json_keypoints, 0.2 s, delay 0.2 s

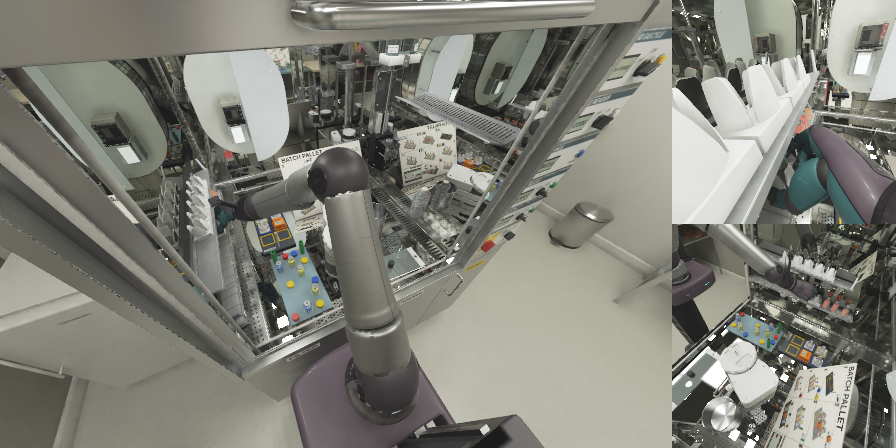R 670 272 229, 7 66 -75, 99 5 13, 29, tips 15 16 125, 15 77 125, 6 44 74, -10 40 66, -22 39 60. Base. Camera 16 121 784, 63 -29 -72, -42 -91 0
{"arm": {"points": [662.0, 192.6, 319.2, 645.6, 270.5, 226.1, 694.1, 272.7, 232.4], "thumb": [14.8, 16.2, 124.6], "index": [15.1, 76.9, 125.3], "middle": [6.4, 43.5, 74.2], "ring": [-10.1, 40.2, 66.3], "little": [-21.7, 39.4, 59.6]}, "base": [0.0, 0.0, 0.000]}

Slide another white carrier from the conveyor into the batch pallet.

{"arm": {"points": [661.4, 196.5, 315.3, 645.2, 274.5, 222.3, 693.4, 276.7, 228.5], "thumb": [14.9, 16.0, 124.6], "index": [15.3, 76.6, 125.2], "middle": [6.5, 43.5, 74.3], "ring": [-10.2, 40.3, 65.6], "little": [-21.8, 39.5, 59.1]}, "base": [-0.1, -0.2, 0.000]}
